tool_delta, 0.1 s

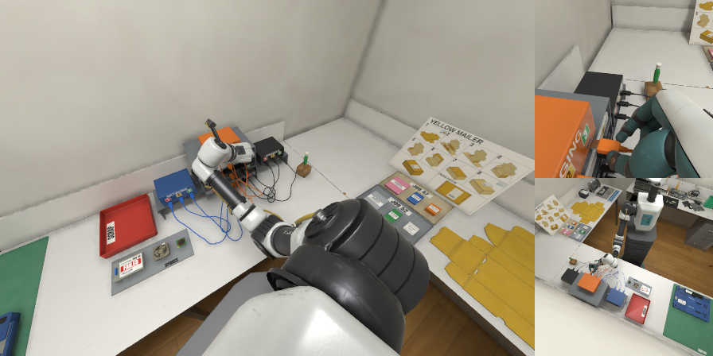R -117 501 581, -23 81 54, 91 -1 41, 6, tips 18 32 124, 16 59 126, 7 45 63, -10 43 56, -22 42 51. Base. Head -50 48. Camera 748, 0 75 67, 100 0 0

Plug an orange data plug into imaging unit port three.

R502500502500500500494t501510497i501490496m500500500r500499500l501499500 B500500500 E501500
